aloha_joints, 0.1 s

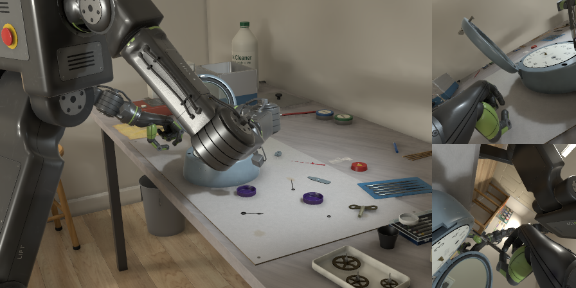R joints 1 46 -20 99 -51 72 -4, 363 -136 164, 56 82 -10, -83 56 -6, 0, tips 19 36 107, 19 52 107, 7 46 63, -10 43 56, -22 42 51. L joints 47 40 -94 98 -12 -25 90, 448 44 26, 16 -34 -93, -83 47 -31, 3, tips 17 -34 107, 18 -60 107, 6 -43 74, -10 -40 66, -21 -39 59. Torso joints 474. Base. Camera -638 -989 554, 74 59 -33, 61 -79 -4
[0.825, 0.700, -1.644, 1.711, -0.207, -0.434, 1.562, 0.03, 0.017, -0.034, 0.107, 0.018, -0.060, 0.107, 0.006, -0.043, 0.074, -0.010, -0.040, 0.066, -0.021, -0.039, 0.059, 0.025, 0.799, -0.358, 1.729, -0.899, 1.249, -0.072, 0.00, 0.019, 0.036, 0.107, 0.019, 0.052, 0.107, 0.007, 0.046, 0.063, -0.010, 0.043, 0.056, -0.022, 0.042, 0.051, 0.474, 0.000, 0.000, 0.000]

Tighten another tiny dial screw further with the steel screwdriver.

[0.823, 0.702, -1.643, 1.714, -0.209, -0.435, 1.562, 0.03, 0.017, -0.034, 0.107, 0.018, -0.060, 0.107, 0.006, -0.043, 0.073, -0.010, -0.040, 0.066, -0.021, -0.039, 0.059, 0.187, 0.772, -0.451, 1.600, -0.902, 1.459, -0.082, 0.00, 0.020, 0.048, 0.102, 0.023, 0.037, 0.093, 0.007, 0.046, 0.063, -0.011, 0.042, 0.056, -0.021, 0.041, 0.052, 0.474, 0.000, 0.000, 0.000]
